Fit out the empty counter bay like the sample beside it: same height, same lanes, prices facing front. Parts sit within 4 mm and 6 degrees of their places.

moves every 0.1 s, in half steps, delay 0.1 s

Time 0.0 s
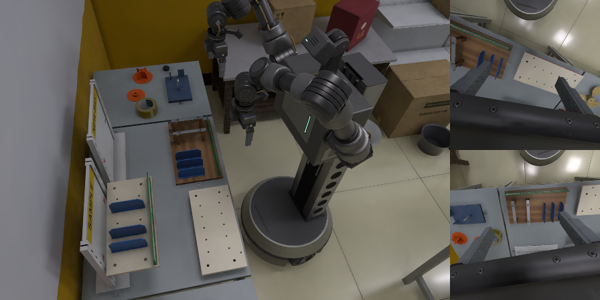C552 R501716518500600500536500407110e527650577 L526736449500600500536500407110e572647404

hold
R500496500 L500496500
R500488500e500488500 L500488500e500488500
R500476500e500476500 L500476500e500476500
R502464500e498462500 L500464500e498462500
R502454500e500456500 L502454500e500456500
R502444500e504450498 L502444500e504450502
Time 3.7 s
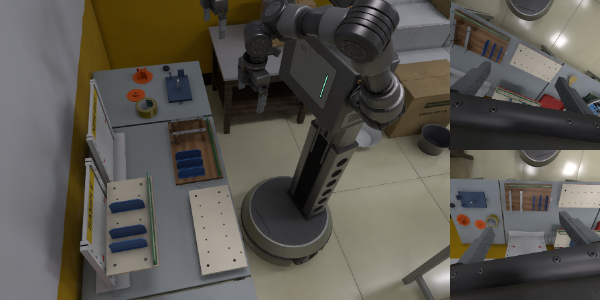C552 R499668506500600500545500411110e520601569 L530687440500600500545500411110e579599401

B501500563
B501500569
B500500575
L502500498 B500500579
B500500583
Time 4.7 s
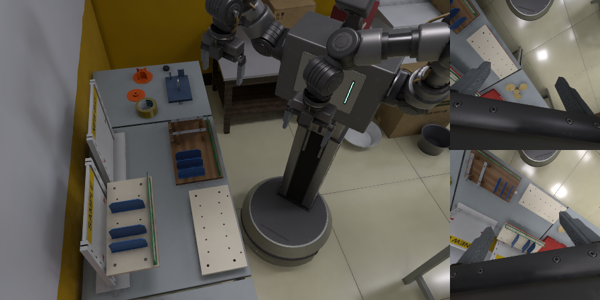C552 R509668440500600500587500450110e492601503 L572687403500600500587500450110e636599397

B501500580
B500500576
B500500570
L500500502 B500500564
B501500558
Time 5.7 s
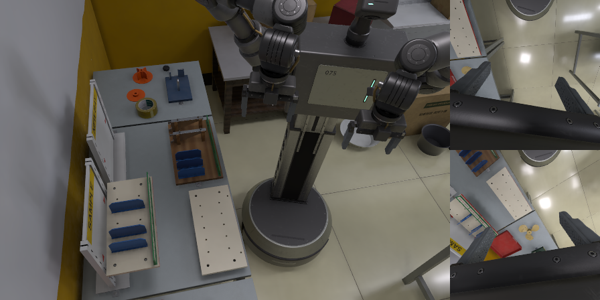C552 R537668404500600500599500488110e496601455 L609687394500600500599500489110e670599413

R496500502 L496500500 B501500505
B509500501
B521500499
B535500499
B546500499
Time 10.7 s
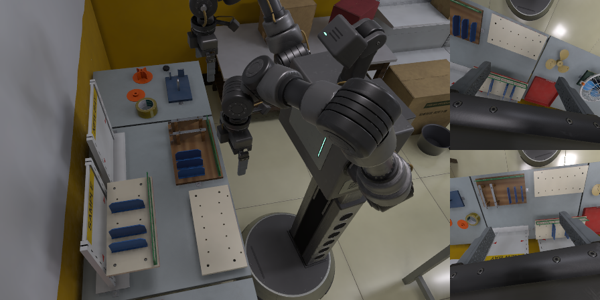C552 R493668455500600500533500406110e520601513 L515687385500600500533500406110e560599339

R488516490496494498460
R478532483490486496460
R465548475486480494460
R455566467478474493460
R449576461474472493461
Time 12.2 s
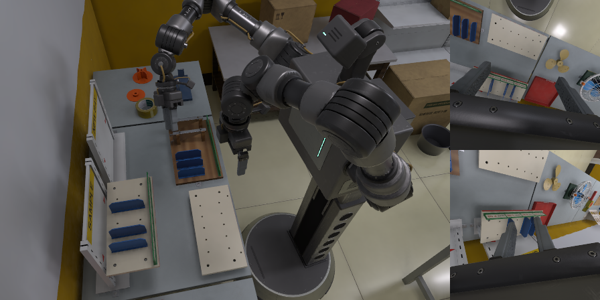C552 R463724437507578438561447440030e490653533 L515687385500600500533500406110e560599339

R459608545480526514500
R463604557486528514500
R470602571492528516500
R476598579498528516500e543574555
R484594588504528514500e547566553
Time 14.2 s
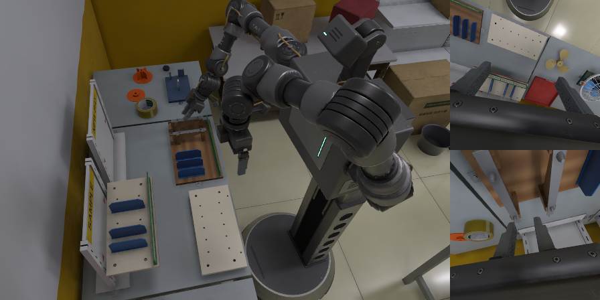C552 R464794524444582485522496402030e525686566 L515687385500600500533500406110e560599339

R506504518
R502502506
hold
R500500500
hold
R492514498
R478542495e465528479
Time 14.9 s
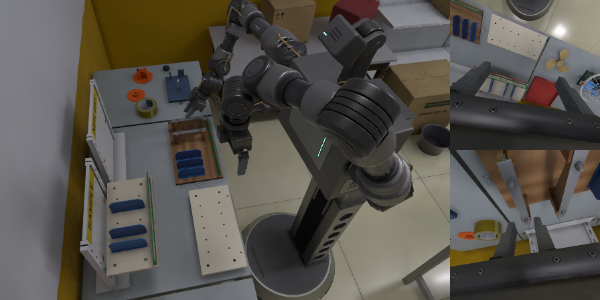C552 R466795528444582488520499402030e526686566 L515687385500600500533500406110e560599339

R468562493e451544469
R468562493e459546471
R476544497e469532477
R490520498e486516488
hold
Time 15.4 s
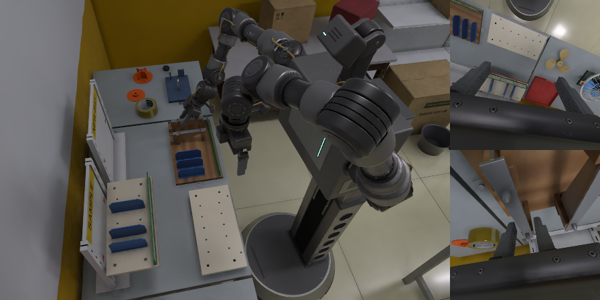C552 R459807527444582488520499402030e517695560 L515687385500600500533500406110e560599339

hold
hold
R500500500502500500470
hold
hold
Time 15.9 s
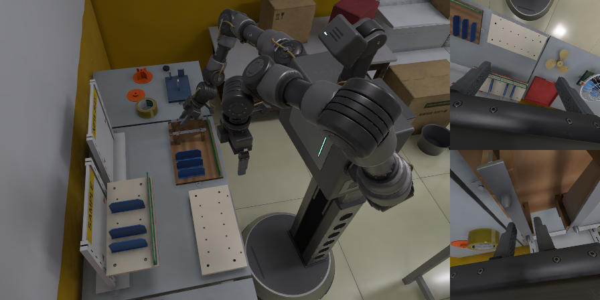C552 R459807527444582489520500402030e518695560 L515687385500600500533500406110e560599339

hold
R500496500
R500480500
R498458498
R488432496
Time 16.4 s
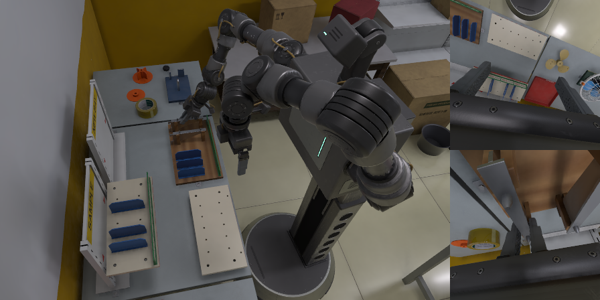C552 R459805527444582489520500402016e519693562 L515687385500600500533500406110e560599339

R474414495
R448414489
R424428484
R398454482
R384476485
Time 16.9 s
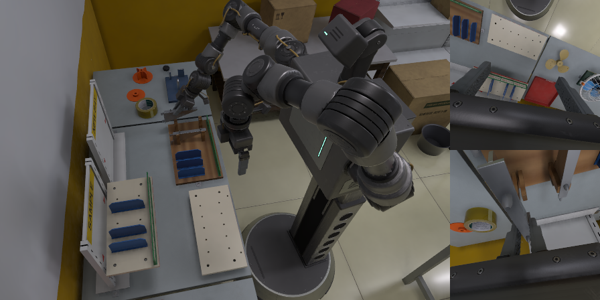C552 R451789525444582489520500402016e522687564 L516687385500600500533500406110e560599339

R376490487
R378496487500500500500e421518442
R376498487e418516434
R378498487e418518426
R382500487e422524420
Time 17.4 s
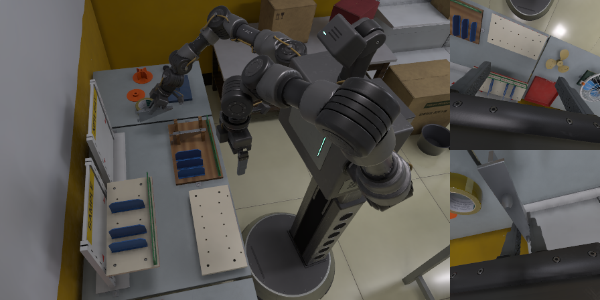C552 R422786522444582488520500402016e505691552 L515687385500600500533500406110e560599339

R388500485e430524416
R406502486e440526419
R428500488e452524431
R458498493e471512455
hold
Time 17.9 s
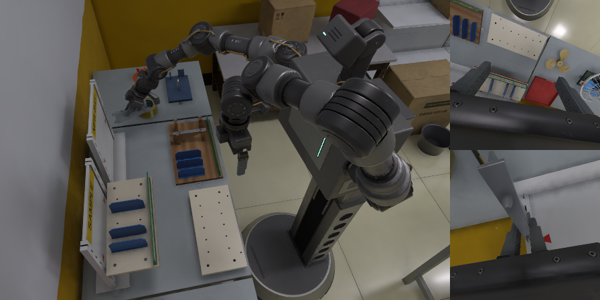C552 R395787518444582488520500402016e488697531 L515687385500600500533500406110e560599339

hold
R502498500
hold
R498500498
R494498498
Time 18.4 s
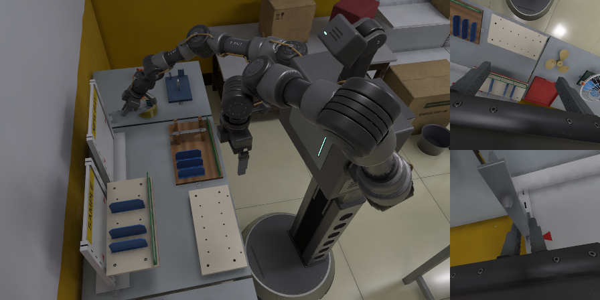C552 R395786518444582489520500402016e487697531 L515687385500600500533500406110e560599339

R490498498498500500500
R488496498
R488498498
R488498496
R488498496
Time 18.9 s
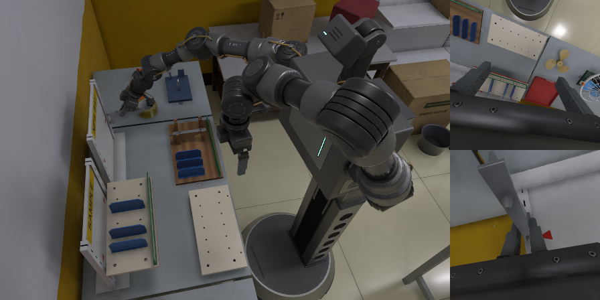C552 R392786518444582488520499402016e486698527 L515687385500600500533500406110e560599339

R488498496
R490500496
R494504498
R498508500
R500510500
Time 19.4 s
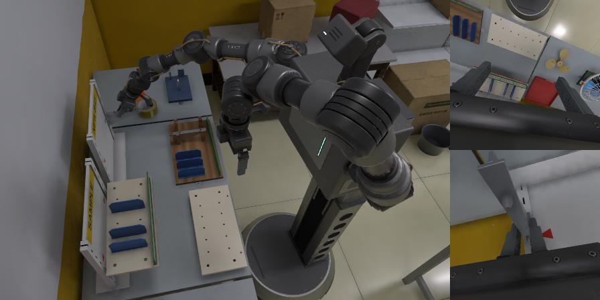C552 R390787517444582488520499402016e484699524 L515687385500600500533500406110e560599339

R500514498
R500514500
hold
R500498500
hold
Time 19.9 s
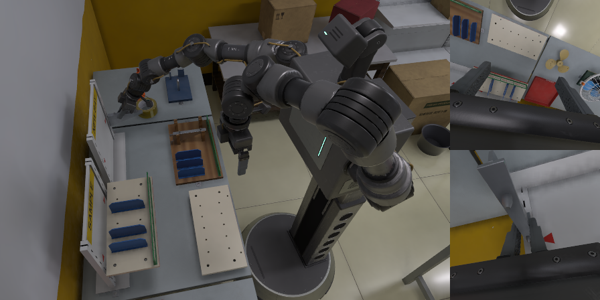C552 R390789517444582488520499402016e484702523 L515687385500600500533500406110e560599339

hold
hold
hold
hold
R500500500500500500515
hold
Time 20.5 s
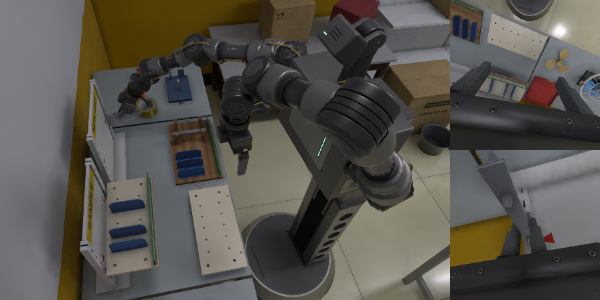C552 R390789517444582488520499402016e484701523 L515687385500600500533500406110e560599339

hold
hold
R502496500
R516478504
R534456505
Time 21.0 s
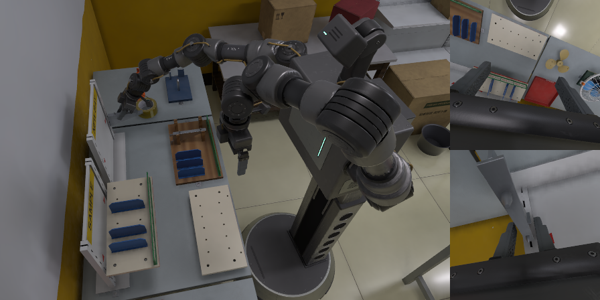C552 R390789517444582488520499402031e484701523 L515687385500600500533500406110e560599339

R562454505
R584468498
R604492494500500500500
R610508487
R612520483e560488563
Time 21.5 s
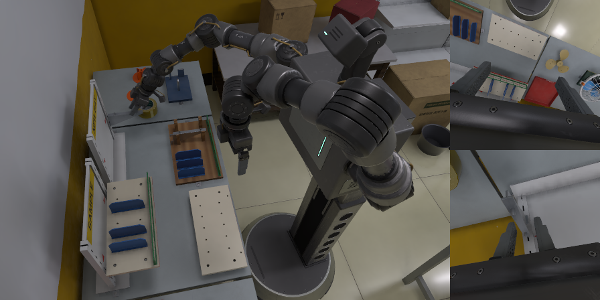C552 R409782517442581488520500402031e498692545 L515687385500600500533500406110e560599339

R622532485e553490553
R616524485500500498500e549492545
R614524485e547496539
R612522483
R612524483
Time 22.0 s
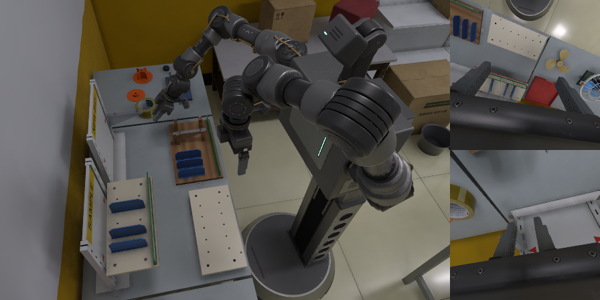C552 R437788513444582489520500402031e510690556 L515687385500600500533500406110e560598339

R612524483
R612524485500500500500
R608522485
R602520486
R580516488
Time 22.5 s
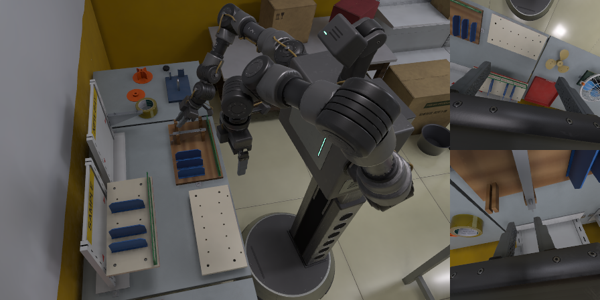C552 R463793509444582489520500402031e519691562 L515687385500600500533500406110e560598339

R554512493
R526506495
hold
hold
hold
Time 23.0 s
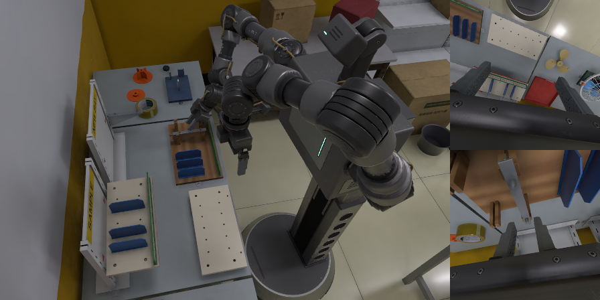C552 R470795508444582489520500402031e520692563 L515687385500600500533500406110e560598339

R490516498
R482534496
R474550495e463528473
R472554495
R474546495
R486532494
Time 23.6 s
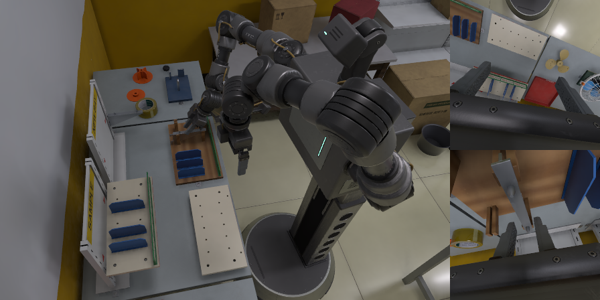C552 R465804507444582489520500402031e513698557 L515687385500600500533500406110e560599339

R494514496
hold
R500500500
R500500500500498500470
hold
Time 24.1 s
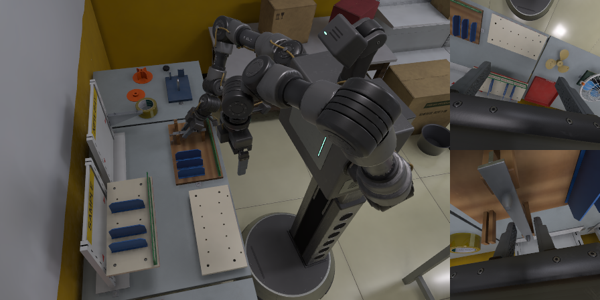C552 R464807507444582489520500402031e512700556 L515687385500600500533500406110e560599339

hold
hold
R500496500
R500480500
R498460500
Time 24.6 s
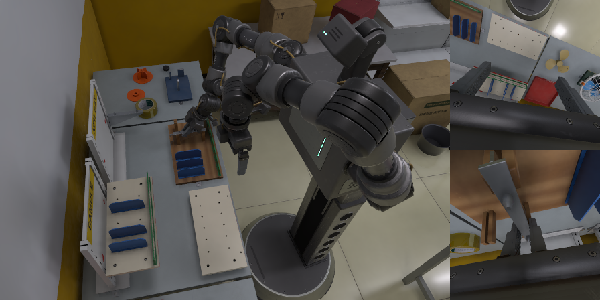C552 R463807507444582488521500402015e513699556 L515687385500600500533500406110e560599339

R490434498
R478418495
R452414487
R429428478
R419452454
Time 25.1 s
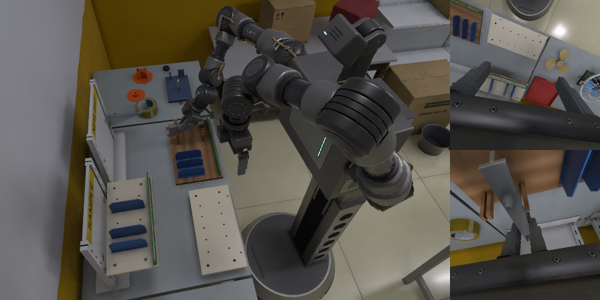C552 R459792506444582488521500402015e516692560 L515687385500600500533500406110e560599339

R420472426e431506450
R430488404e414514428
R437496393e410514416
R443498391e418522410
R443498391e422518404
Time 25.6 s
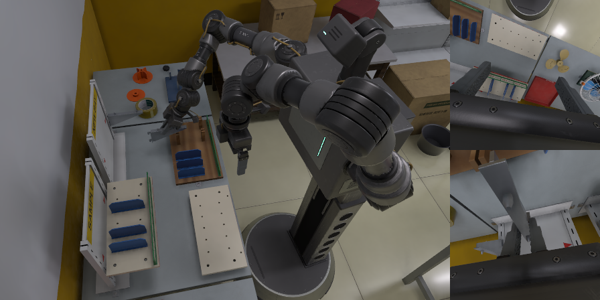C552 R441786489444582488521500402015e500693548 L515687385500600500533500406110e560598339

R443498391e430520402
R441500391e434514398
R441500389
R441498391
R440498399
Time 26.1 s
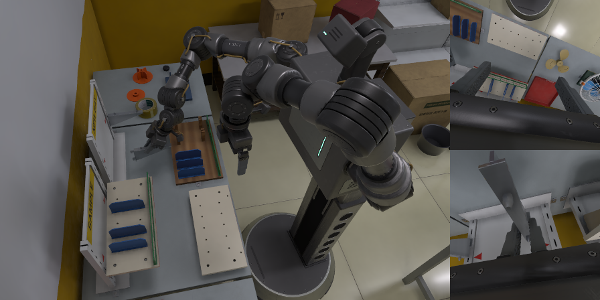C552 R427786463444582488521500402015e483697524 L515687385500600500533500406110e560599339

R438498413
R437500442
R439498467e483500440
R460498489
R482496498
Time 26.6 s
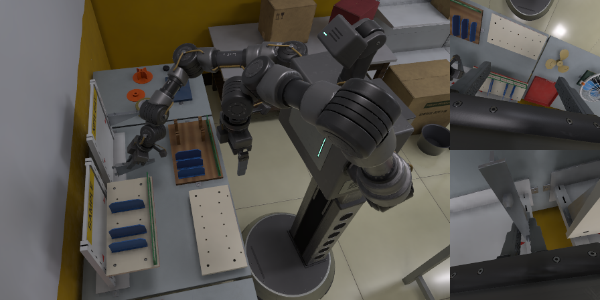C552 R412787445444582488521500402015e476700504 L515687385500600500533500406110e560599339

hold
hold
hold
hold
hold
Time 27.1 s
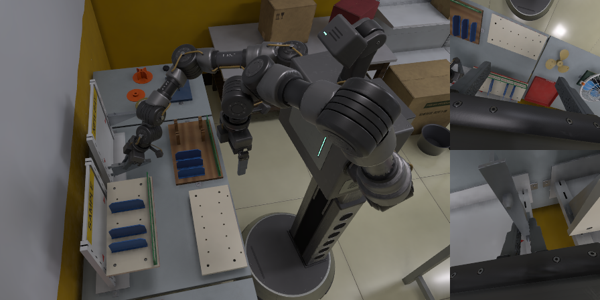C552 R410786445444582488521500402015e476699502 L515687385500600500533500406110e560599339

R496498498
R492498498
R490498496
R488498496
R488498496
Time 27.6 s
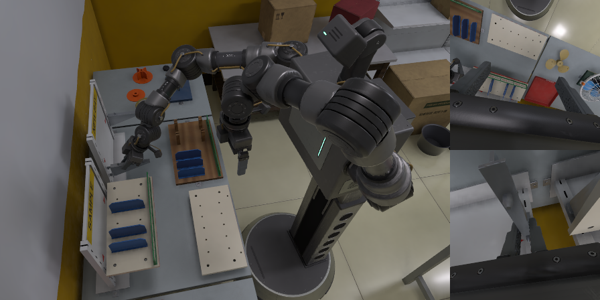C552 R408786445444582488521500402015e475699501 L515687385500600500533500406110e560599339

R488498496
R488498498500502500500
R488498496
R492502498
R498506498
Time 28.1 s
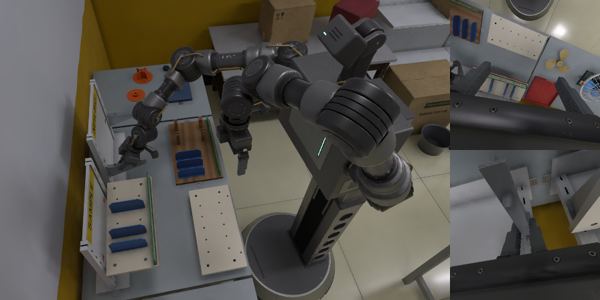C552 R405786444444582489520500402015e475700498 L515687385500600500533500406110e560599339

R500510500
R500512500
R500512500
R500510500
R500506500
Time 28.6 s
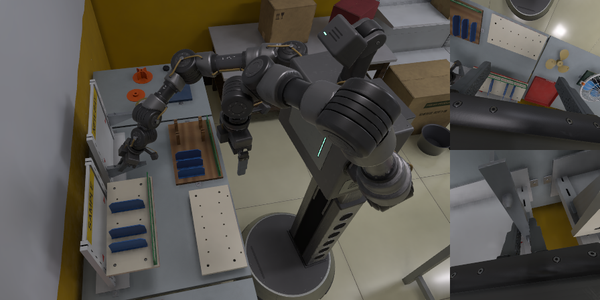C552 R405789444444582489520500402015e475702497 L515687385500600500533500406110e560599339

hold
hold
R500504500500500498515
hold
hold
